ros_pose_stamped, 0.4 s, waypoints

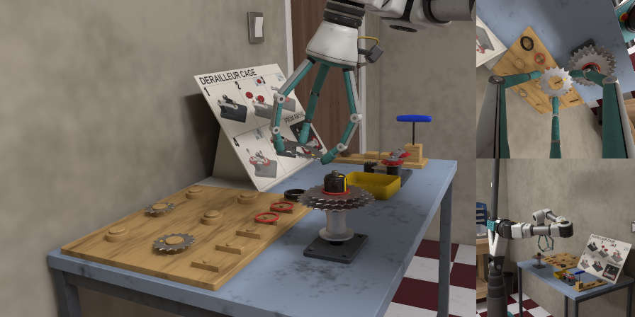R 417 -116 152, 32 5 -95, -40 91 -9, 70, tips 0 -41 199, 36 20 200, -36 21 200. Camera 110 588 322, 51 -83 -23, -86 -51 -7
pose: {position: {x: 0.4173, y: -0.1161, z: 0.1520}, orientation: {x: -0.211, y: 0.964, z: -0.011, w: 0.163}}
gripper: {position: 0.0701}
thumb: {thumb_x: 0.0000, thumb_y: -0.0411, thumb_z: 0.1991}
index: {index_x: 0.0360, index_y: 0.0204, index_z: 0.1996}
middle: {middle_x: -0.0363, middle_y: 0.0206, middle_z: 0.1997}

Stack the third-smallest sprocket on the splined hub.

pose: {position: {x: 0.3534, y: -0.0826, z: 0.1384}, orientation: {x: -0.275, y: 0.961, z: -0.002, w: 0.018}}
gripper: {position: 0.0552}
thumb: {thumb_x: 0.0000, thumb_y: -0.0342, thumb_z: 0.1983}
index: {index_x: 0.0270, index_y: 0.0153, index_z: 0.1984}
middle: {middle_x: -0.0267, middle_y: 0.0149, middle_z: 0.1984}
